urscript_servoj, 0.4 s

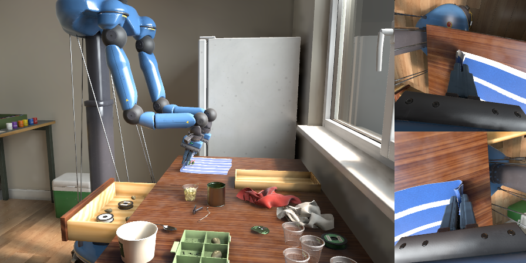R joints -11 6 86 4 -111 -78, 392 -142 794, -33 1 -94, -94 1 33, 8. L joints -17 11 79 7 -111 -72, 399 94 794, -37 0 -93, 93 -1 -37, 2. Torso joints 726. Base. Camera 715 -1664 1215, -17 97 -17, 99 17 0
servoj([-0.1835, 0.1034, 1.4957, 0.0715, -1.9289, -1.3645]) # right
rq_move(233) # right
servoj([-0.2948, 0.1851, 1.3816, 0.1164, -1.9333, -1.2611]) # left
rq_move(249) # left
set_torso([0.726])
set_base([0.000, 0.000, 0.0000])

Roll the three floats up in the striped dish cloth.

servoj([-0.1837, 0.1053, 1.4602, 0.0702, -1.8934, -1.3671]) # right
servoj([-0.2949, 0.1896, 1.3413, 0.1146, -1.8971, -1.2651]) # left
set_torso([0.737])
